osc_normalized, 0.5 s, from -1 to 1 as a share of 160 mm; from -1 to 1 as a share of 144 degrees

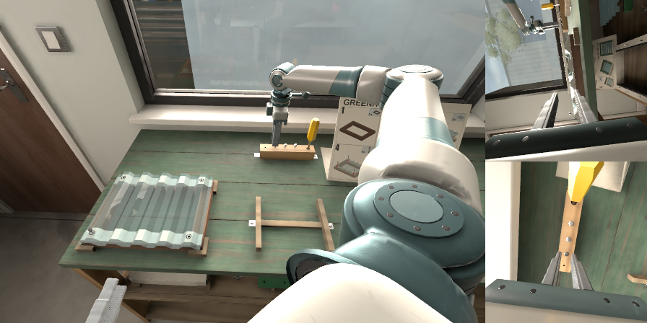R 512 -645 83, 0 0 -100, -68 74 0, 24. L 440 29 68, 67 -74 1, 0 0 -100, 40. Base. Head -45 44. Camera 111 -60 644, 51 -51 -70, -71 -71 0

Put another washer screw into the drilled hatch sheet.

[-0.008, -0.008, -0.065, 0.000, 0.001, 0.000, 0.63, 0.000, 0.000, 0.000, 0.000, 0.000, 0.000, 0.37, 0.000, 0.000, 0.000, 0.000, 0.000]
